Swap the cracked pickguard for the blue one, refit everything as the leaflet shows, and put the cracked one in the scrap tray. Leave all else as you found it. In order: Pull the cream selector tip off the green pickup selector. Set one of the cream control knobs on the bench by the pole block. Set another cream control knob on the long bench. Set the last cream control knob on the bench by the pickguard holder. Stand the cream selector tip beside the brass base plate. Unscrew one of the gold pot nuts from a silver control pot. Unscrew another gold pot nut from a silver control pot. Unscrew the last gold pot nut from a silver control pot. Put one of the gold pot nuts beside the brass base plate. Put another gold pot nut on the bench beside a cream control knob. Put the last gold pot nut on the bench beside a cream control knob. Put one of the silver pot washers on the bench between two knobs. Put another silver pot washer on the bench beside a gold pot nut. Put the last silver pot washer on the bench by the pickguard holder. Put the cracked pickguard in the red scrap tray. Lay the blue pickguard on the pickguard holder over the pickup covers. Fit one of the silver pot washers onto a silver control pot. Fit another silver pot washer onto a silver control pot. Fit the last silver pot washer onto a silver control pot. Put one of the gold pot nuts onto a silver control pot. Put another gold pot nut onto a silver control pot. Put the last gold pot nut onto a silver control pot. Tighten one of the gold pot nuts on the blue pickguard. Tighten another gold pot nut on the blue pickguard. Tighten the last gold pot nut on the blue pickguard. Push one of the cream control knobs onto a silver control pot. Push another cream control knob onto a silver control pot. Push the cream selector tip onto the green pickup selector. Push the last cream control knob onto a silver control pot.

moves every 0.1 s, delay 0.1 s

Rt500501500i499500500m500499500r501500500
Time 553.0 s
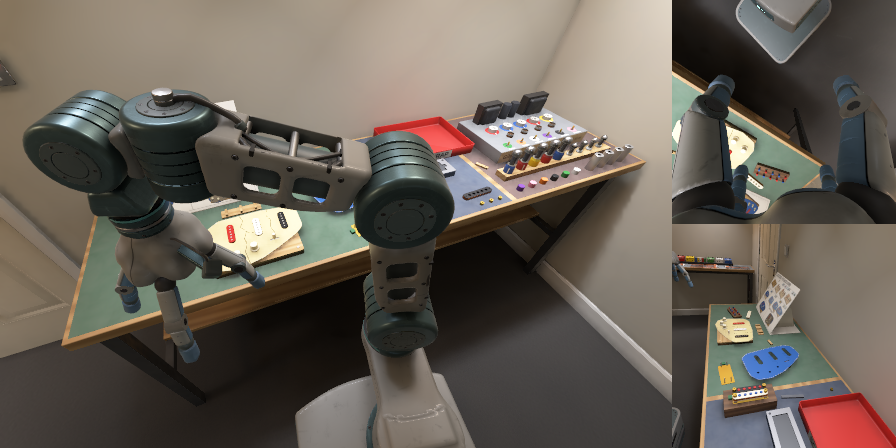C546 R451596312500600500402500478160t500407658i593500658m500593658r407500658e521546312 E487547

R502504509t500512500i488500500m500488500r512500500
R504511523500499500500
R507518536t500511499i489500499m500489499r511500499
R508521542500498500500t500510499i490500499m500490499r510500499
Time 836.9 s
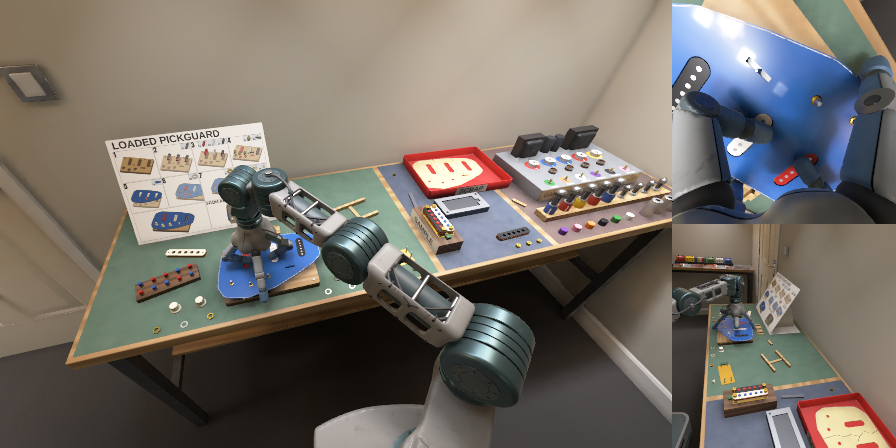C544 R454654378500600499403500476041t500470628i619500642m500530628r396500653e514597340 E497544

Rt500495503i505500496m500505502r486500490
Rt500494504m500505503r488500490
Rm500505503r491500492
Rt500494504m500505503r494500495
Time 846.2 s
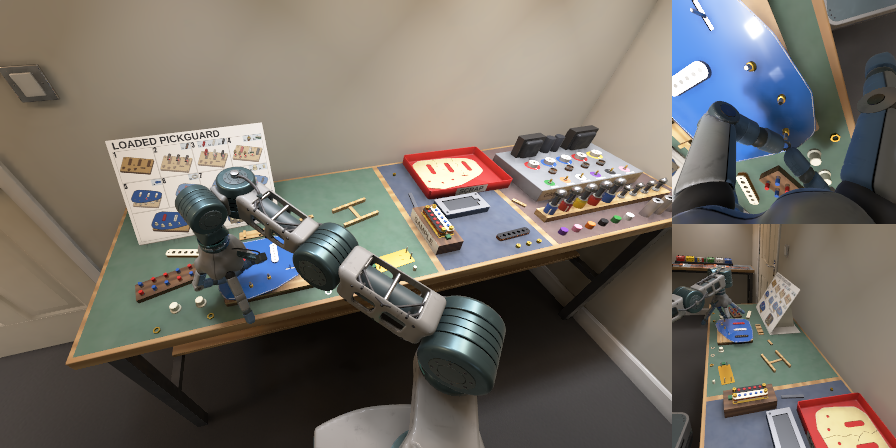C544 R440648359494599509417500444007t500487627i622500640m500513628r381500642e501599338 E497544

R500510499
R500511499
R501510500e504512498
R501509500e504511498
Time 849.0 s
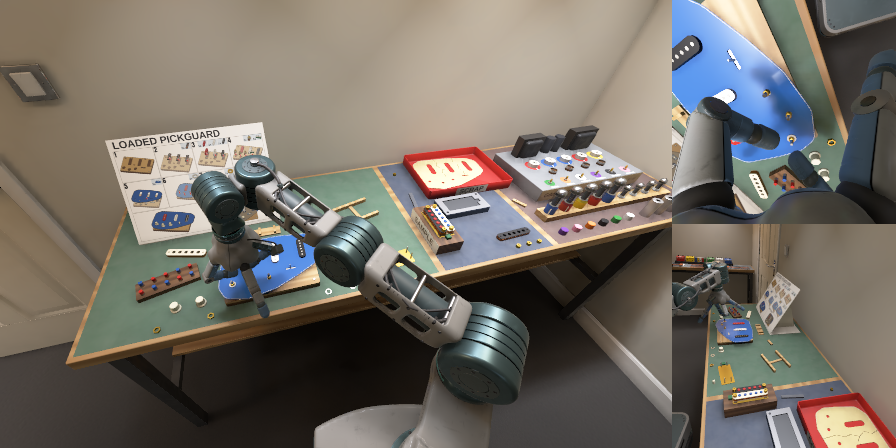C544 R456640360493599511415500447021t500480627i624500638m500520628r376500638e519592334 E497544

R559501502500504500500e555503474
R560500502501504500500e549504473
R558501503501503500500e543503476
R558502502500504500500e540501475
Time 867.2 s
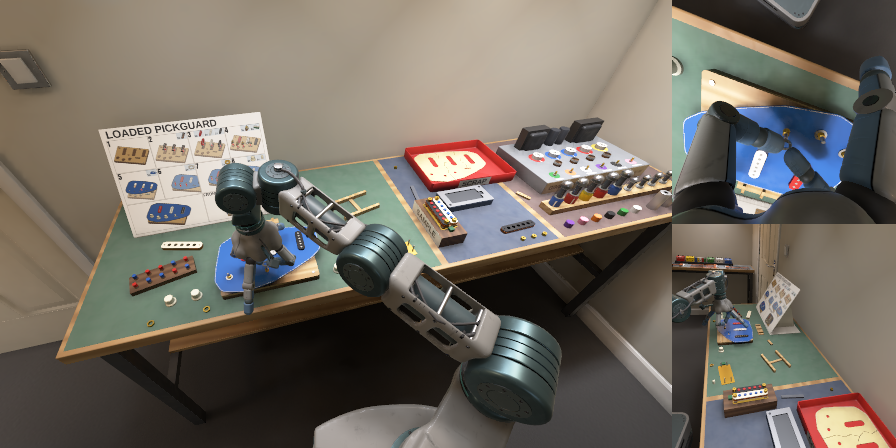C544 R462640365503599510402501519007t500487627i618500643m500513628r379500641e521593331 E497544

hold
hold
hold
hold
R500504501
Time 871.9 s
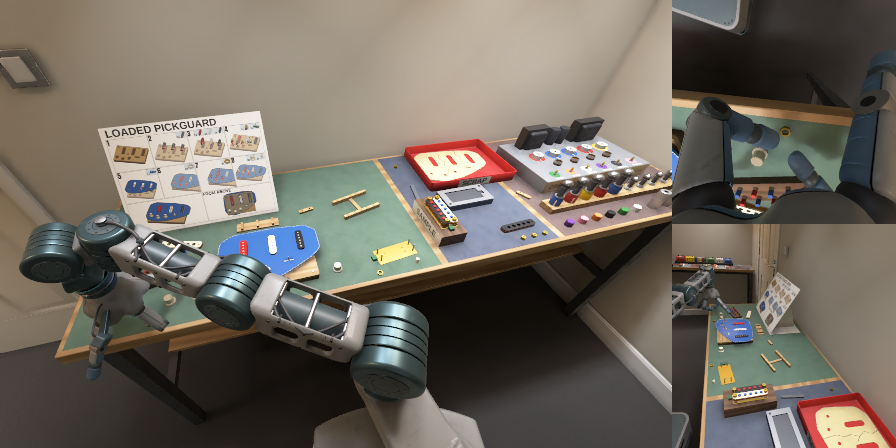C544 R401646333505599510410500543021t500480627i624500638m500520628r376500638e465598319 E497544

R501499500
hold
hold
hold
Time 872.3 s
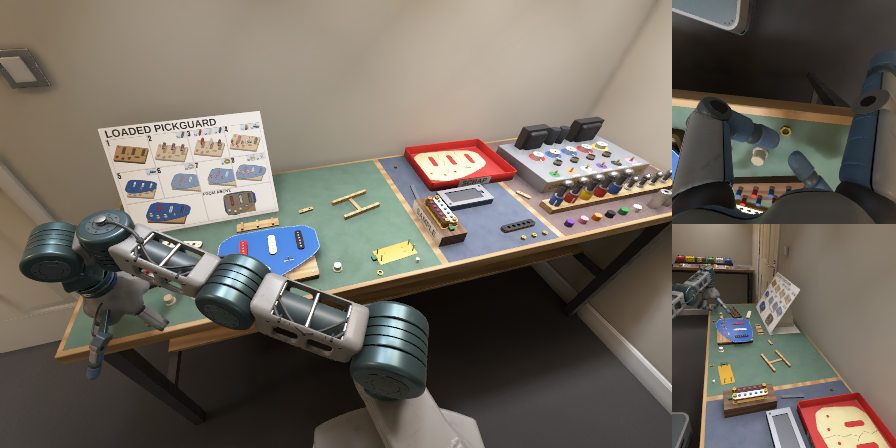C544 R401646333505599510410500543021t500480627i624500638m500520628r376500638e465598319 E497544

R500506500
R500511500499500500500
R500514500
R500512500e498505503
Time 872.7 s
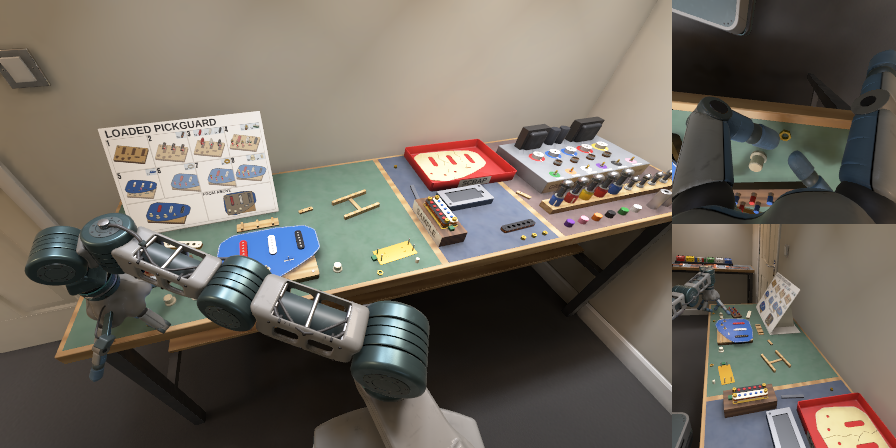C544 R401650333505599509410501543021t500480627i624500638m500520628r376500638e465601320 E497544

R500509499
R500507500
hold
hold
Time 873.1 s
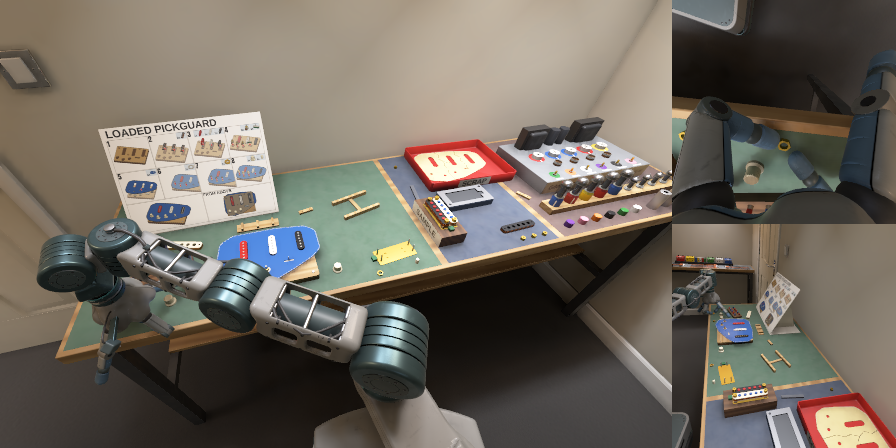C544 R401653333505599509410500543021t500480627i624500638m500520628r376500638e464603320 E497544

hold
Rt500505500m500495500
hold
Rt500505500m500495500
Rt500505500m500495500
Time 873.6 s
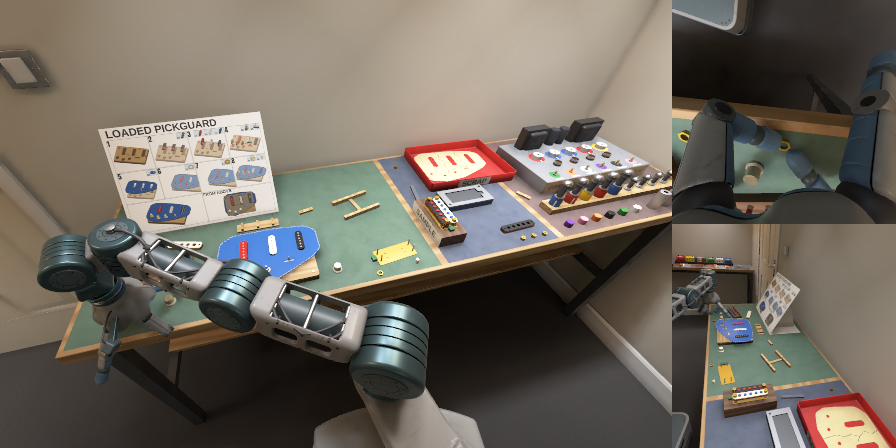C544 R401653333505599509410500543012t500485627i624500638m500516628r376500638e464603320 E497544

Rt500505500m500495500
Rt500505500m500495500
Rt500500499m500499499
R500501500500501500500t500501498i498500502m500497497r502500502
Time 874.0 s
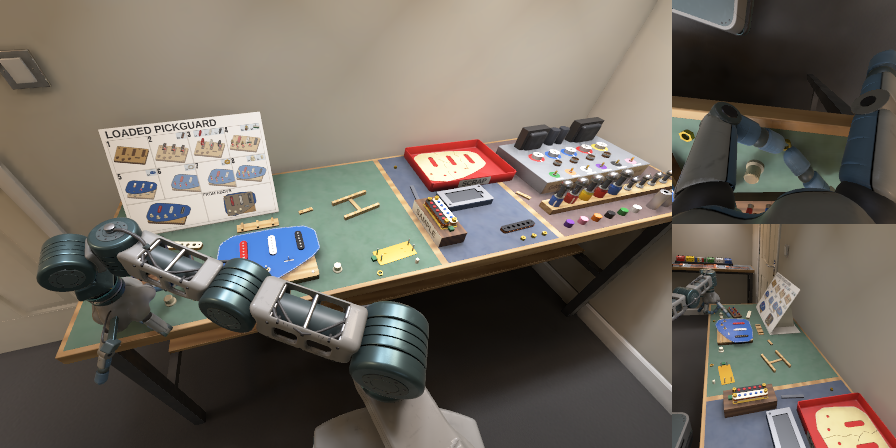C544 R401653333505599509410500543005t500488628i624500638m500513629r376500638e464603320 E497544

Rt500501497i495500504m500497496r505500504
Rt500502498i494500506m500497497r506500505
Rt500503498i493500506m500496497r507500505
Ri493500505r507500505
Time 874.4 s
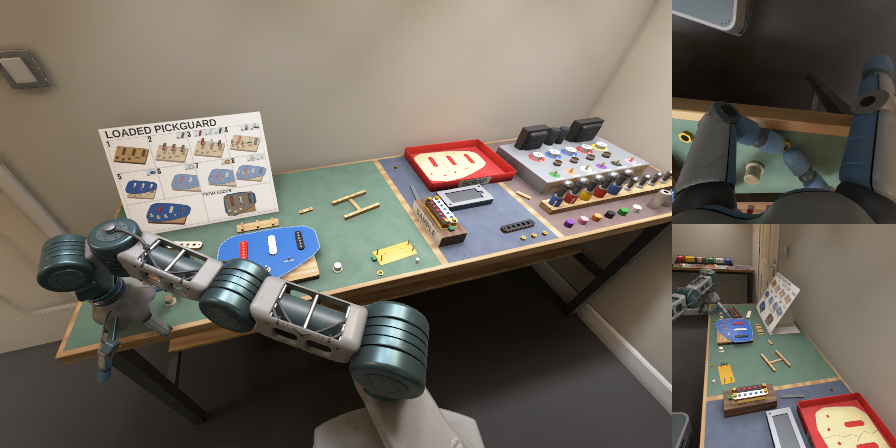C544 R401653333505599509410500544006t500488627i618500643m500513627r382500643e464603320 E497544

Ri493500505m500495497r507500505
Ri502500499r496500496
R500501499i502500498m500495496r495500496
Ri502500498
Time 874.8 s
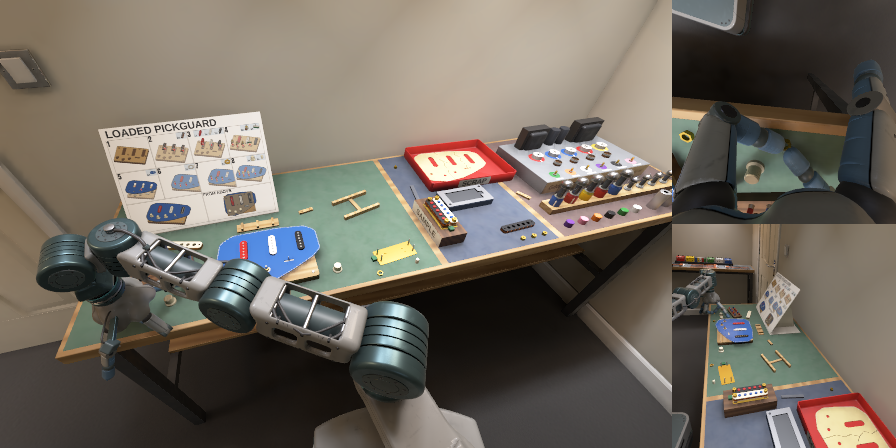C544 R401653333505599510410500544006t500488627i616500645m500512628r381500642e464603320 E497544

Ri502500499r496500497
Ri503500497r497500498
Ri503500497m500496497r497500498
hold
hold
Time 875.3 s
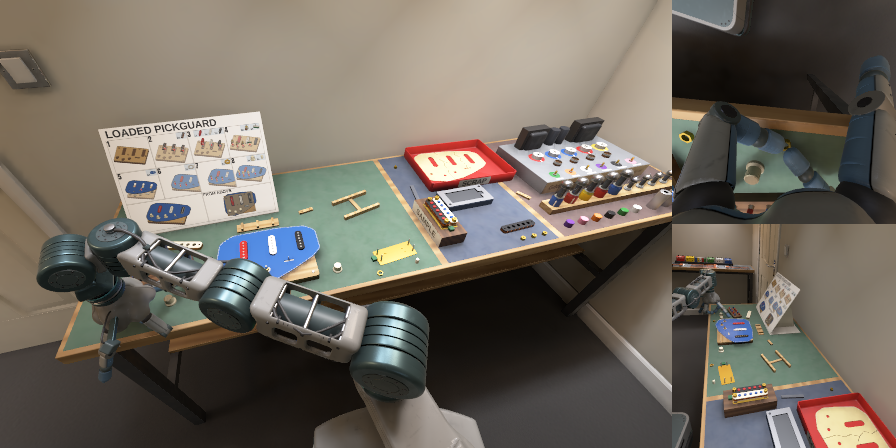C544 R401653333505599509410500544006t500488627i619500643m500512628r376500638e464603320 E497544

hold
hold
R500491500500497500500
R502481501500494500500
R510472507499487500500
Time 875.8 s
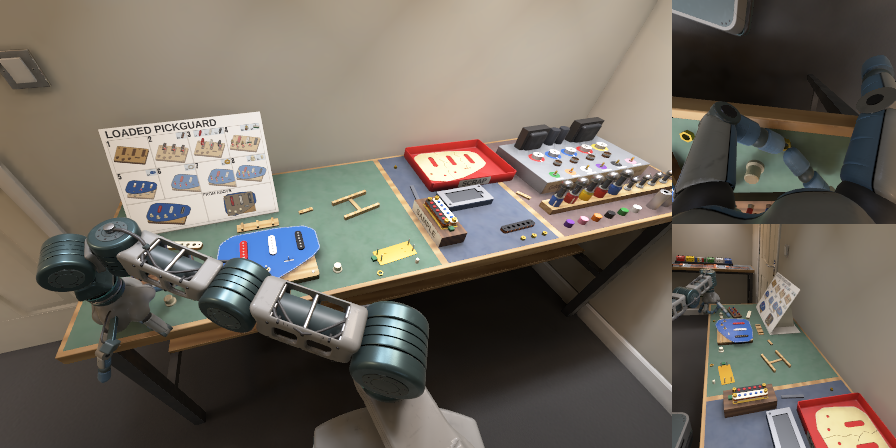C544 R401650333504599509409500541006t500488627i619500642m500513628r376500638e465599320 E497544

R520470514499480500500
R531479522499473501500
R538491527499469501500
R542498530499468500500
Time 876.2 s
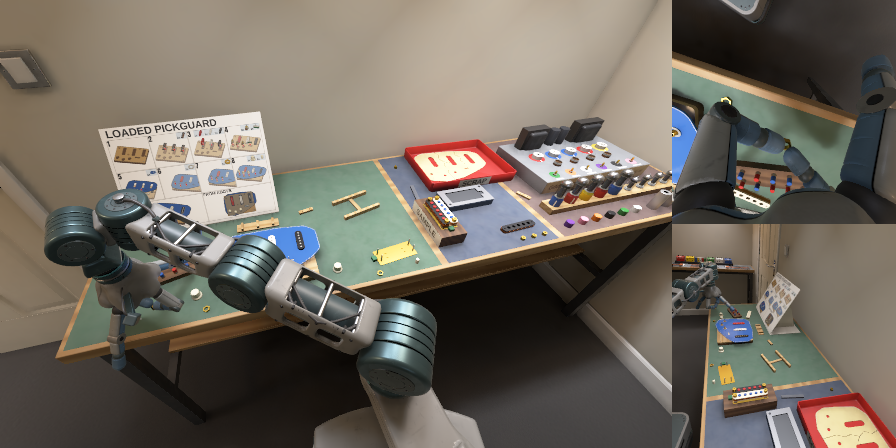C544 R411640340500600510400499509005t500488627i619500642m500513628r376500638e477590327 E497544

R542499529500468499500
R543499530500468499500e537500520
R543500530500470500500e541501518
R538500526500477500500e538500513
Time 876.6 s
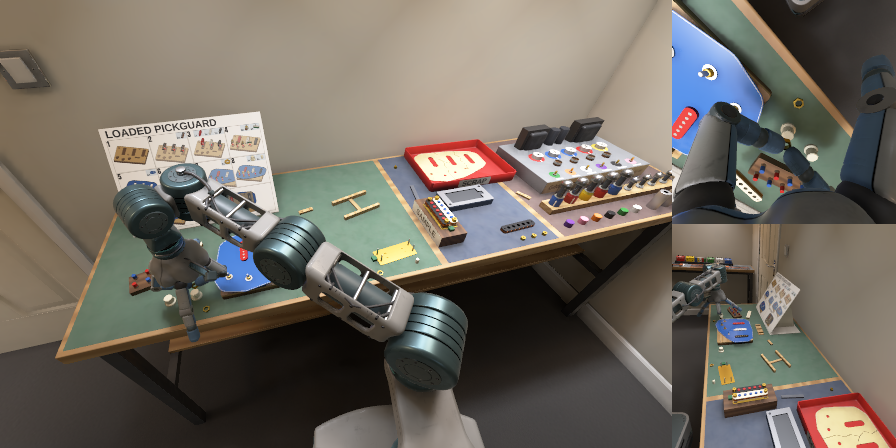C544 R429640352496599509408499462005t500488627i619500642m500513628r376500638e493590336 E497544

R529499520500485500500e529500509
R516500511500492499500e515501504
hold
hold
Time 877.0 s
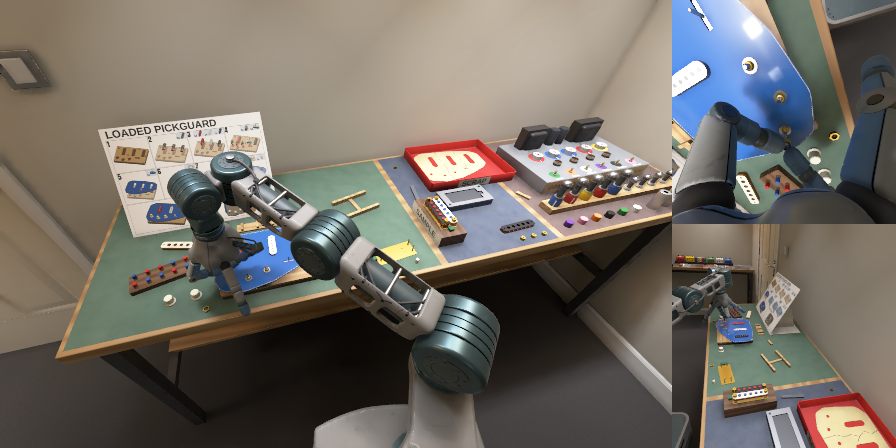C544 R440640359494599508417500444005t500488627i619500642m500513628r376500638e501590338 E497544

hold
hold
hold
hold
R500504501
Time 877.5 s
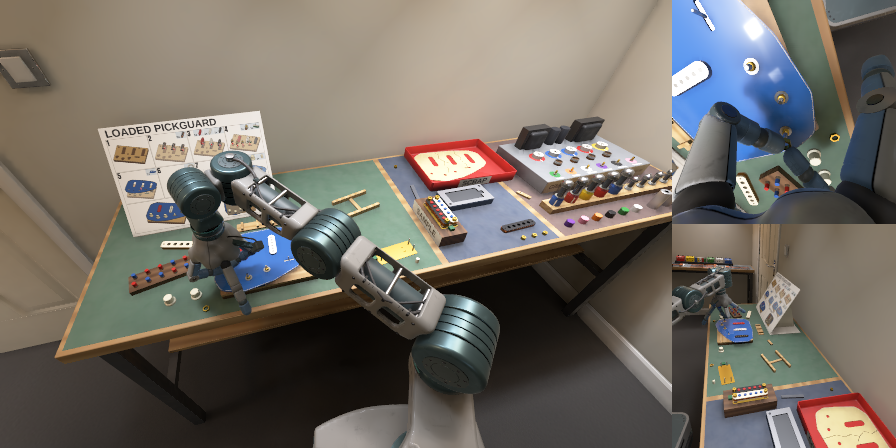C544 R440639359494599509417500444005t500488627i619500642m500513628r376500638e501590338 E497544

R500508501
R500509501
R500509500
R500507500
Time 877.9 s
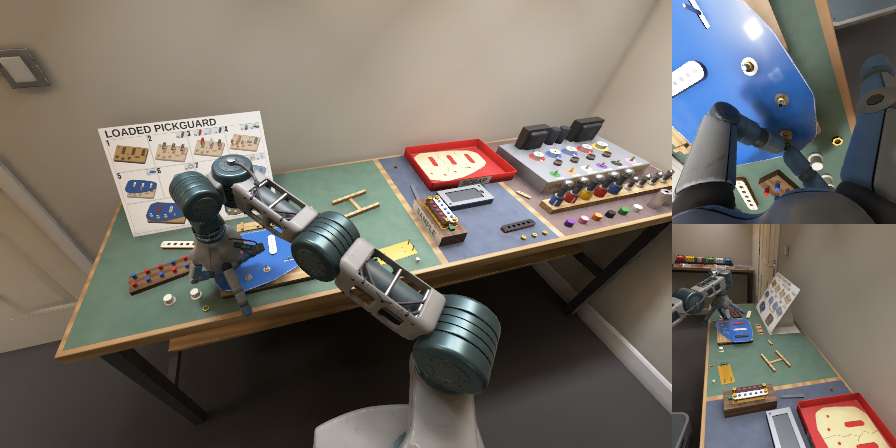C544 R440643360494599508417500444005t500488627i619500642m500513628r376500638e501593338 E497544

R500506500
R500503500
hold
hold
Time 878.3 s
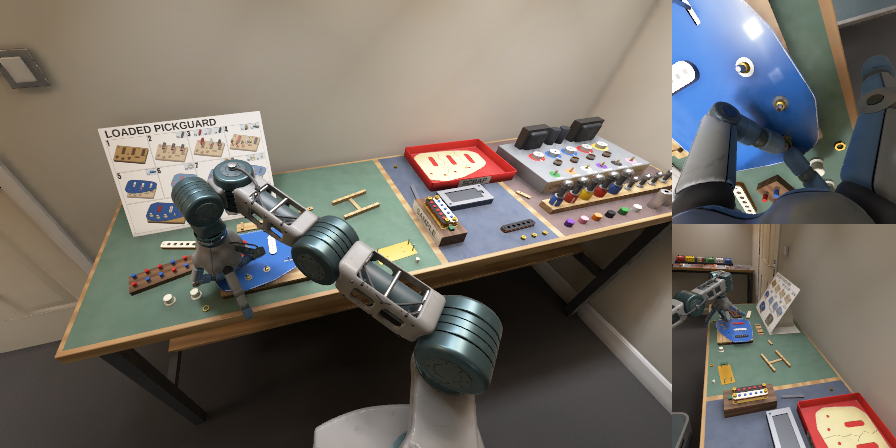C544 R440645360494599509417500444006t500488627i619500642m500513628r376500638e501595338 E497544

Rt500502498i503500497m500497497r499500499
Rt500501499i501500499m500499499
Rt500499500i499500500m500501500r501500500
Rt500496500m500503500r501500500
Rt500494500i499500501m500506500
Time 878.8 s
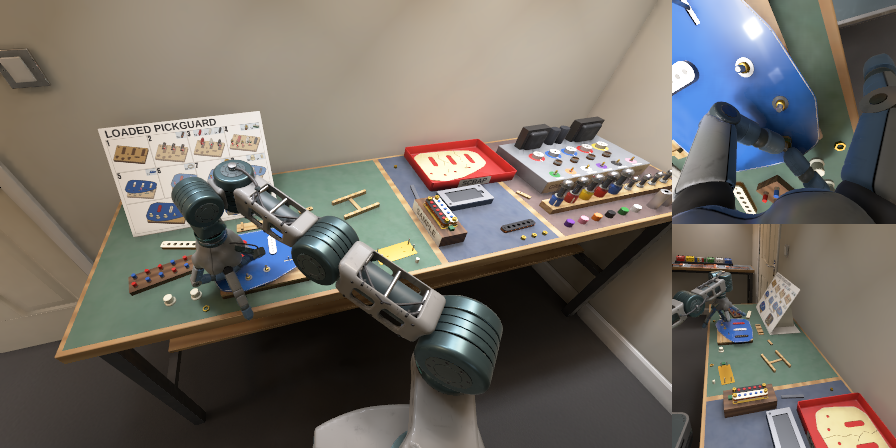C544 R440645360494599509417500444007t500487627i619500641m500513628r376500638e501595338 E497544

Rt500493500i503500499m500507500r500500501
Rr501500502
Ri504500498r500500501
Ri502500498
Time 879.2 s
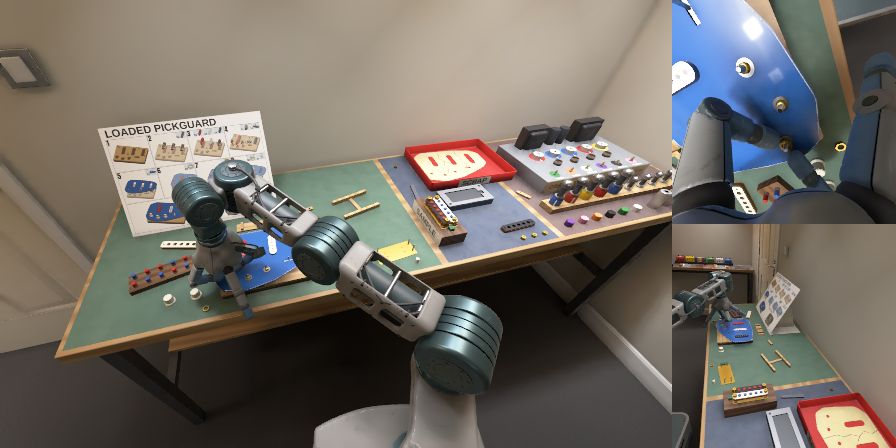C544 R440645360494599509417500444021t500480627i622500640m500520628r377500639e501595338 E497544

R500499500r499500499
R500498500i501500499
R500493500
R500486499
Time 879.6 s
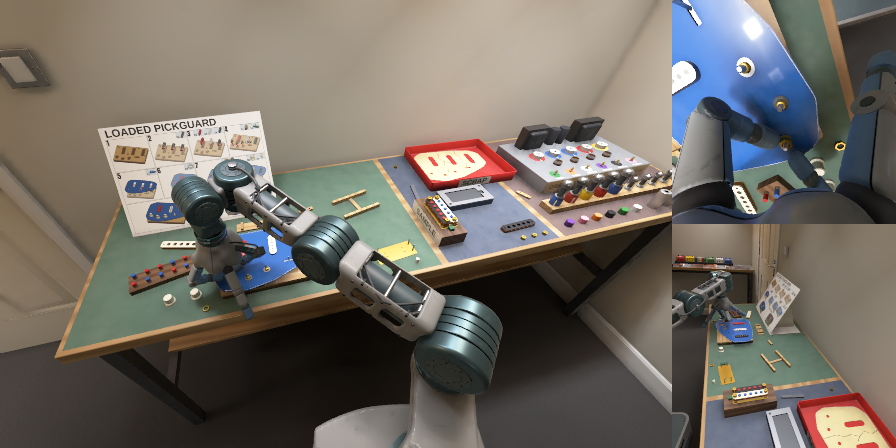C544 R440643360494599508417500444021t500480627i623500639m500520628r376500638e501594338 E497544

R498477496500502501500
R495473491500506500500
R488480477500511500500
R480492463500514500500
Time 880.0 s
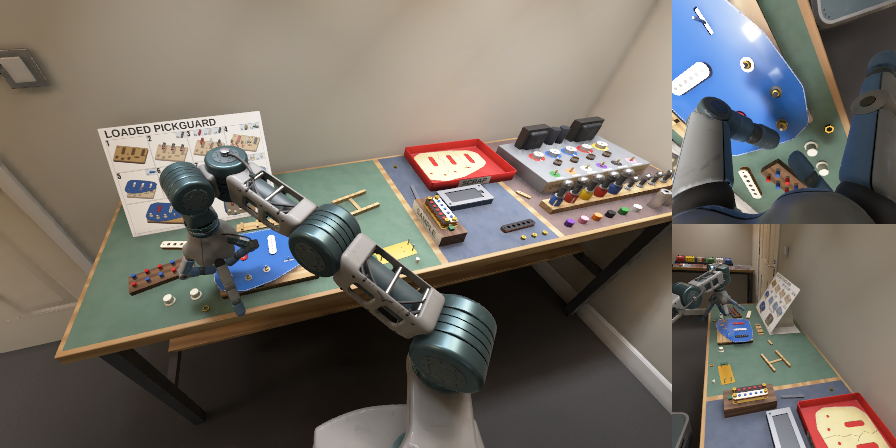C544 R437634355494599509412499452021t500480627i624500639m500520628r376500638e500585335 E497544

R479508461500516500500
R483521468500515500500
R491529482500512500500
R497528494500508500500
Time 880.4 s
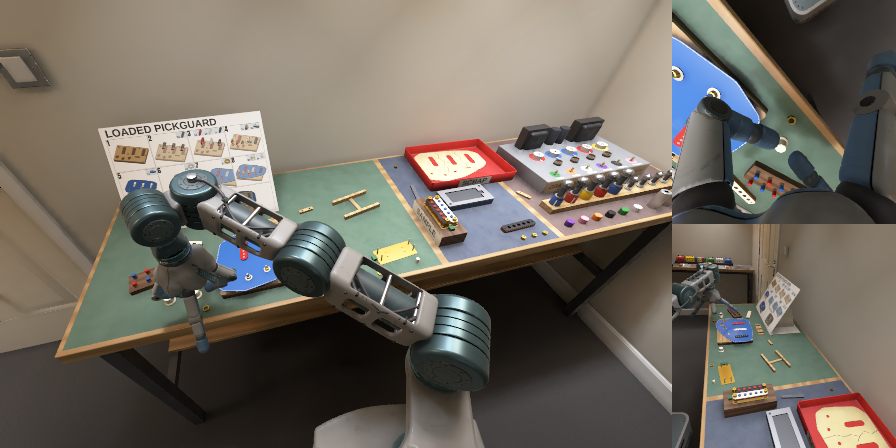C544 R430641342497599510404500472021t500480627i624500638m500520628r376500638e494592328 E497544

R500518500500504500500
hold
hold
R501500500500500500500
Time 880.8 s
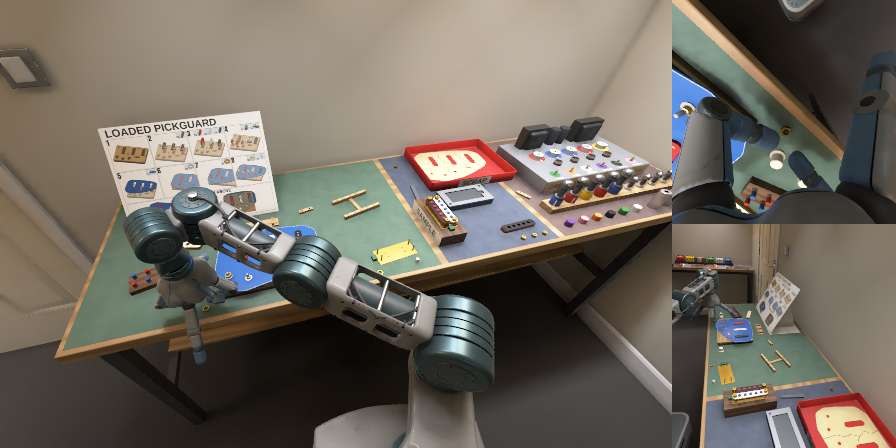C544 R430646341497599510403500475021t500480627i624500638m500520628r376500638e494597328 E497544

hold
R500500500
hold
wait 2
R500505499
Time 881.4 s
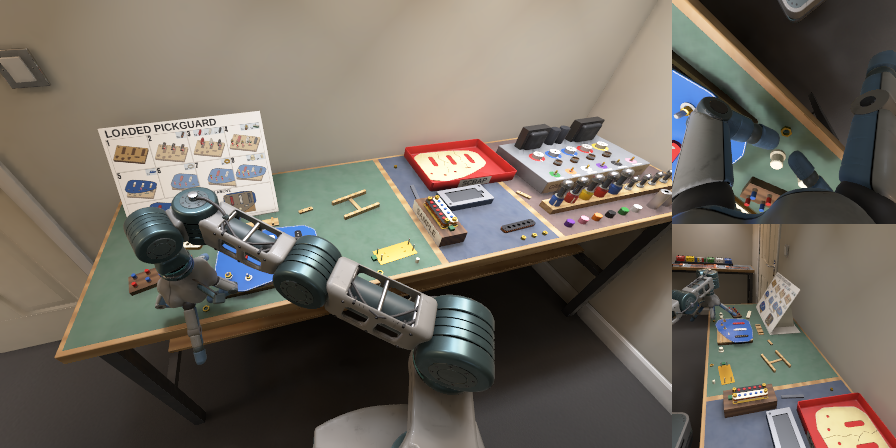C544 R430646341497599510403500476021t500480627i624500638m500520628r376500638e494597328 E497544

R500511499
R500513500
R500512500
R500510500
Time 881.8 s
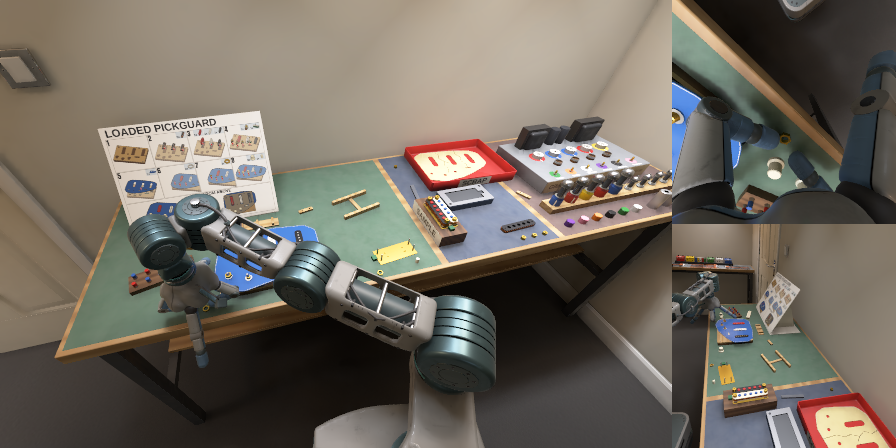C544 R430651341497599510403500475021t500480627i624500638m500520628r376500638e493601328 E497544

R500507500
hold
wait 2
Rt500505500m500495499
hold
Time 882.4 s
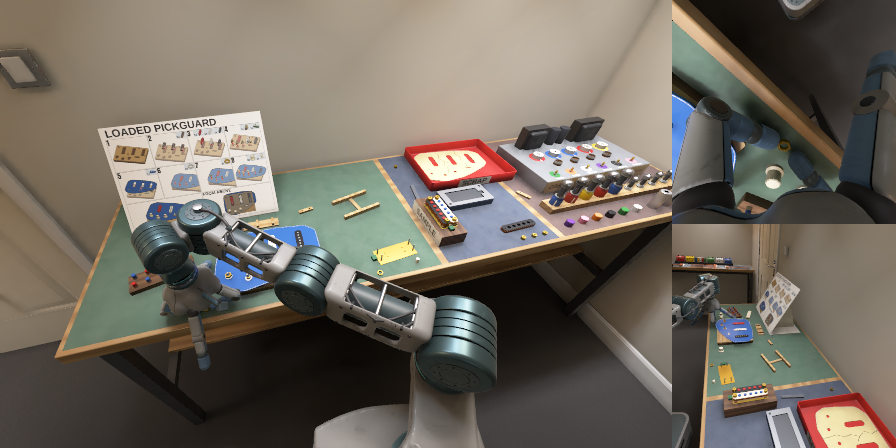C544 R430653341497599510403500475021t500480627i624500638m500520628r376500638e493603328 E497544

Rt500505500m500495500
Rt500505500m500495500
Rt500505500m500495500
Rt500505500m500495500
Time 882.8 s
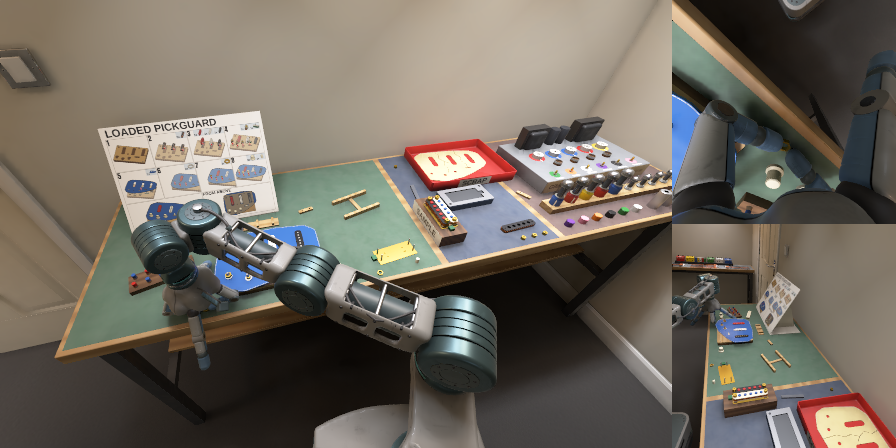C544 R430653341497599510403500475008t500487628i624500638m500514627r376500638e493603328 E497544

Rt500500499m500499500
Rt500501498i499500501m500498497r501500501
Ri496500503m500497496r504500503
Ri494500505r506500505
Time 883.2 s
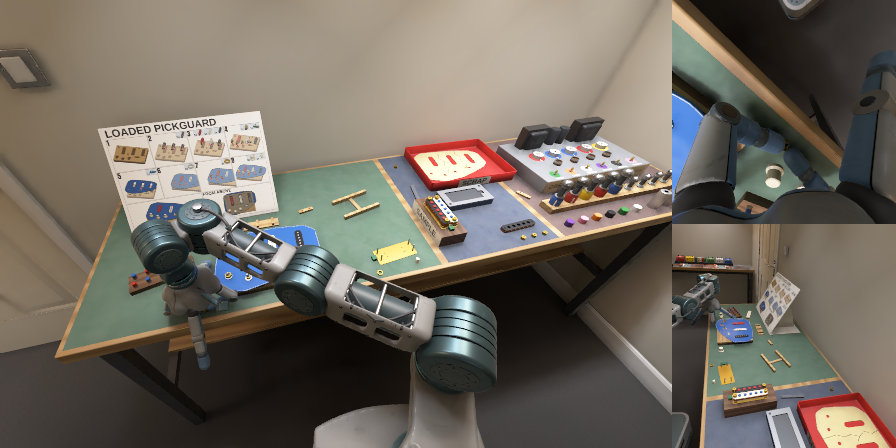C544 R430652341497599510403500475006t500488627i624500639m500513628r376500638e493603328 E497544

Rt500502498i493500506m500496497r507500506
Rt500503498i493500505r507500505
Ri493500505r507500505
Ri493500505r507500505
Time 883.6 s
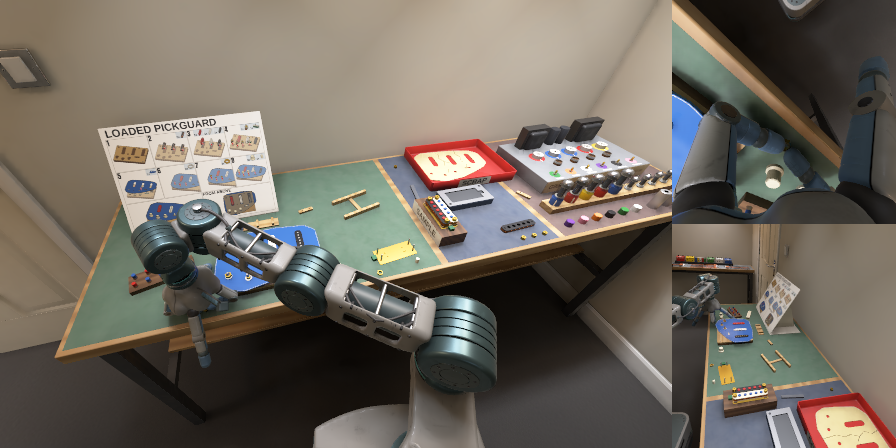C544 R430653341497599510403500476006t500488627i615500645m500513627r383500644e493603328 E497544

R500500500500499500500i493500505r507500505
Ri493500505r507500505
R500501499500500500500i493500504m500495496r507500505
Ri494500503r507500505
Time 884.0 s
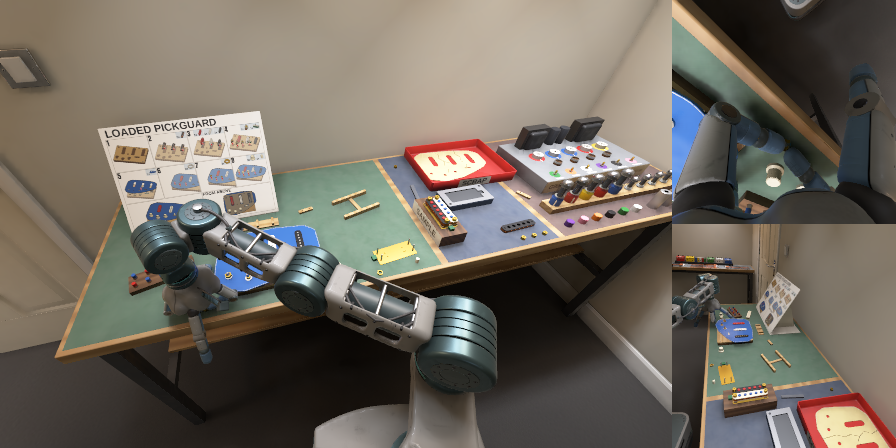C544 R430652341497599511403500475006t500488627i607500651m500513627r386500646e493604328 E497544

hold
Ri504500497r495500496
Ri505500497r495500496
Ri505500497
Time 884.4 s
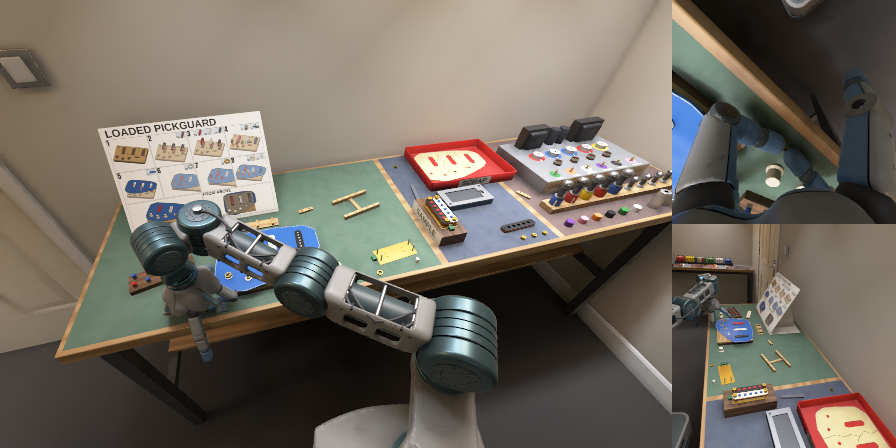C544 R430652341497599512403500475006t500488627i605500652m500513627r385500646e493604328 E497544

Ri505500497r495500496
Ri505500497r496500496
Ri505500497r496500496
Ri505500497r496500496
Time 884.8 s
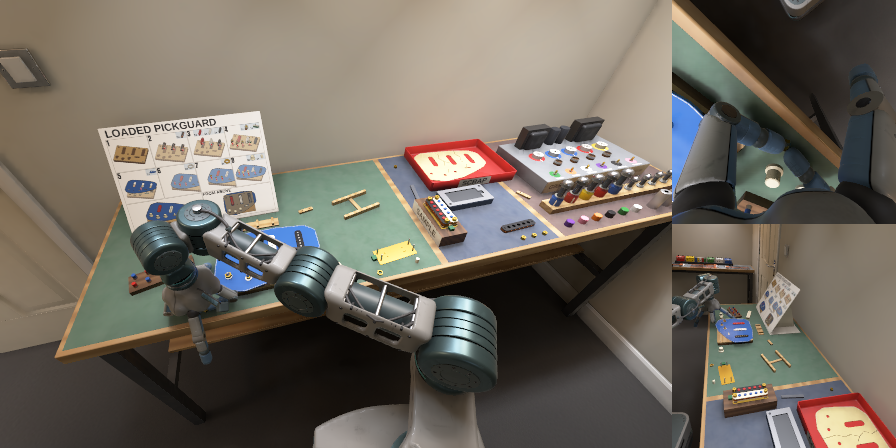C544 R430652341497599511403500475006t500488627i611500649m500513627r379500641e493603328 E497544

hold
hold
hold
R500491500500499500500
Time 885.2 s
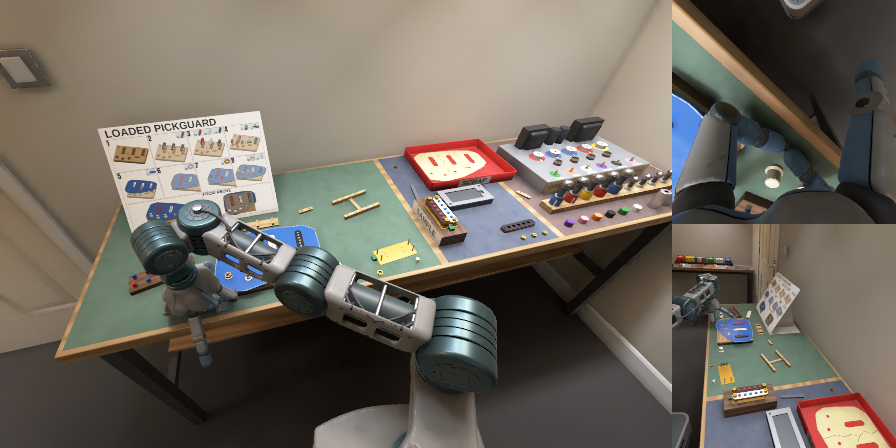C544 R430652341497599511403500475006t500488627i615500646m500513627r376500638e493603328 E497544

R500480500500497500500
R500468500500494500500
R500459501500491500500
R501452502499487500500
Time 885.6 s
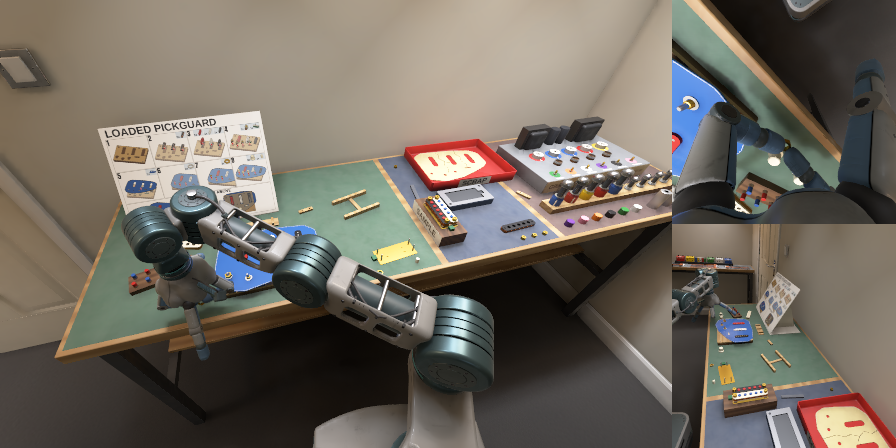C544 R429640341496599510406500467006t500488627i615500646m500513627r376500638e494591328 E497544

R504449503499485499500
R511451508500484499500
R519457514500483500500
R529471523500482500500
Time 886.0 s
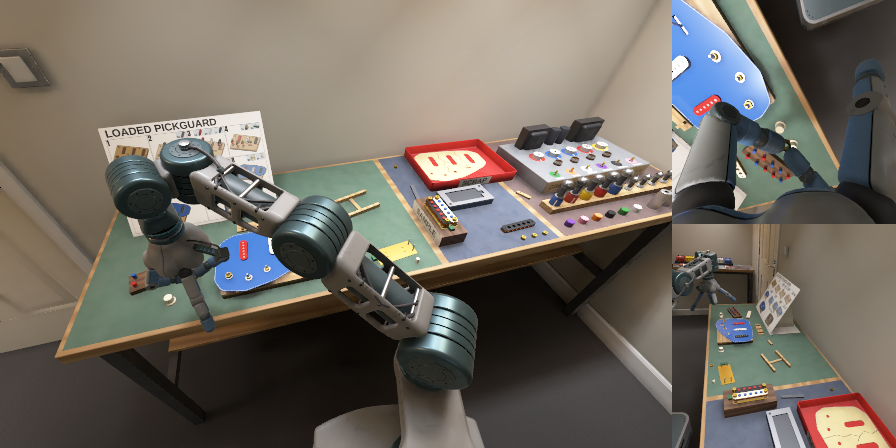C544 R434619345494599508417500445006t500488627i615500646m500513627r376500638e499570328 E497544

R536488528500482500500
R537506529500482500500
R534521526500483500500e528520516
R522537517500485500500e521537512
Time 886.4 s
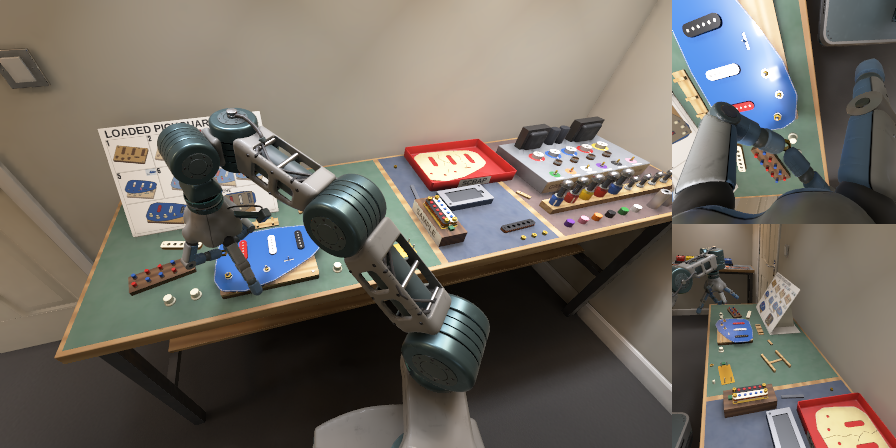C544 R449620356492599507435500424006t500488627i615500646m500513627r376500638e512571333 E497544

R510545508500486500500
R502543502500489500500e507542502
R500534500500493500500e506535498
R502518499
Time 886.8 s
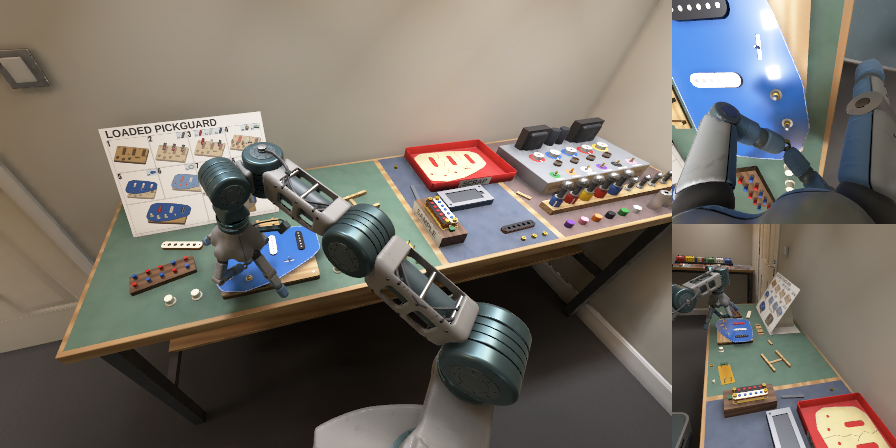C544 R452638358491599506448500414006t500488627i615500646m500513627r376500638e515589335 E497544

R499506500500499500500
hold
R500499500
hold
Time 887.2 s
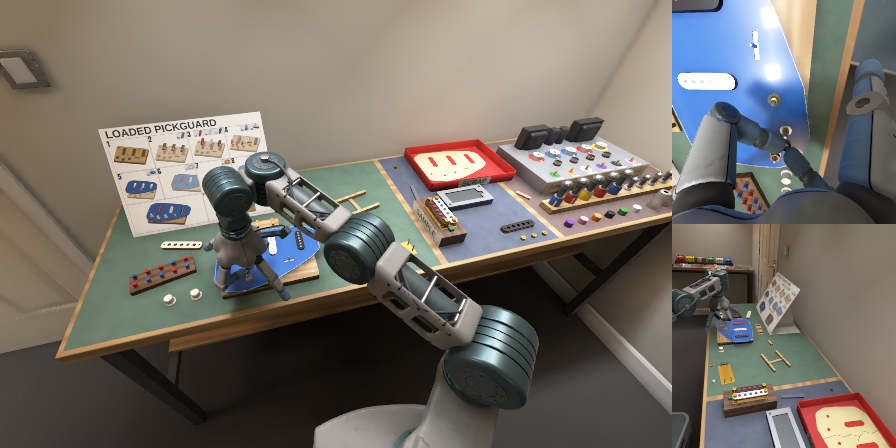C544 R452640358491599505449500414006t500488627i615500646m500513627r376500638e515590335 E497544

hold
hold
R500504500
R501508500
R501510500
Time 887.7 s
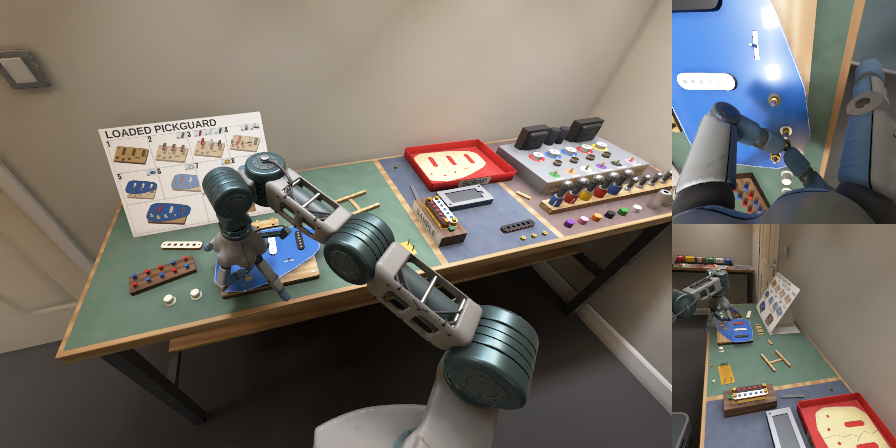C544 R452641358491599505449500414006t500488627i615500646m500513627r376500638e515592335 E497544

R500509500
R500508501
R500507500
R500503500
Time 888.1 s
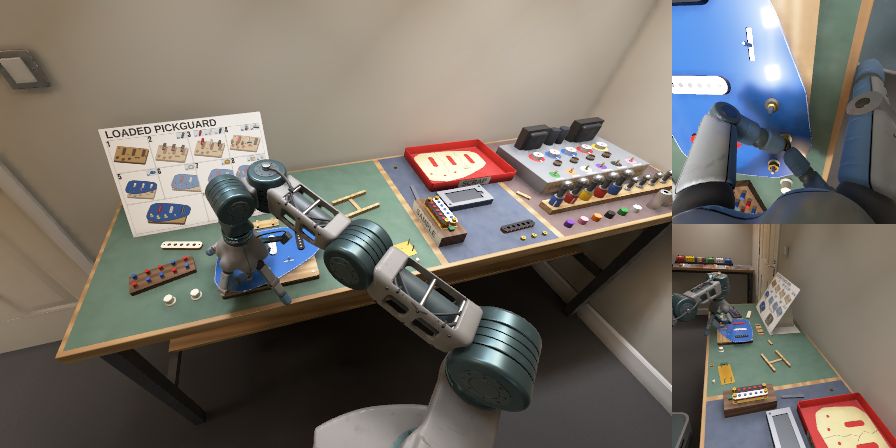C544 R452645358491599505449500414006t500488627i615500646m500513627r376500638e515595335 E497544

hold
hold
Rt500502498i501500499m500496497r501500501
Rt500501499m500499499
